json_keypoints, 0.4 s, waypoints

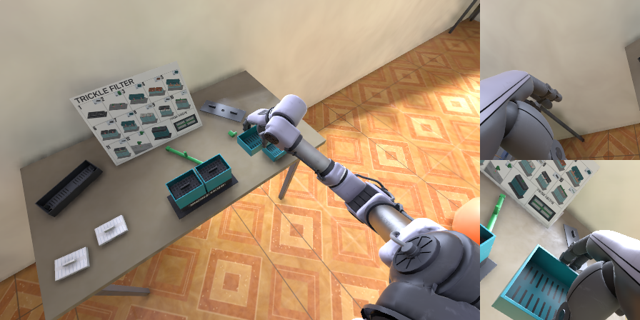R 511 -444 964, 0 0 -100, 99 -12 0, 75, tips 15 1 125, 24 90 126, 5 91 125, -12 43 55, -28 40 51. L 502 409 1070, 29 21 -93, -91 -25 -34, 96, tips 15 12 123, 26 -105 124, 5 -106 125, -16 -106 122, -40 -102 103. Base. Head -46 57. Camera 208 -50 1577, 38 -39 -84, -72 -70 0
{"right": {"points": [510.8, -443.7, 1083.9, 463.8, -438.4, 963.9, 557.6, -449.8, 963.9], "thumb": [15.4, 1.0, 125.0], "index": [24.5, 90.5, 125.6], "middle": [5.0, 90.6, 125.4], "ring": [-11.8, 43.1, 55.3], "little": [-27.8, 40.2, 50.9]}, "left": {"points": [467.0, 383.0, 1182.3, 449.1, 394.1, 1050.7, 554.2, 423.4, 1090.0], "thumb": [15.0, 12.0, 123.1], "index": [25.9, -105.4, 124.4], "middle": [5.0, -106.2, 125.3], "ring": [-16.1, -106.3, 121.7], "little": [-39.7, -102.0, 103.2]}, "base": [0.0, 0.0, 0.000], "head": [-0.801, 1.000]}

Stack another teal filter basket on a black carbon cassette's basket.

{"right": {"points": [551.2, -304.5, 1095.9, 511.4, -298.0, 976.0, 590.0, -311.5, 975.7], "thumb": [16.8, 25.2, 124.9], "index": [23.5, 77.2, 125.8], "middle": [5.0, 79.7, 124.4], "ring": [-11.6, 42.7, 55.6], "little": [-27.5, 40.3, 50.8]}, "left": {"points": [467.0, 383.3, 1182.1, 449.2, 394.1, 1050.5, 554.3, 423.4, 1089.8]}, "base": [0.0, 0.1, 0.000]}
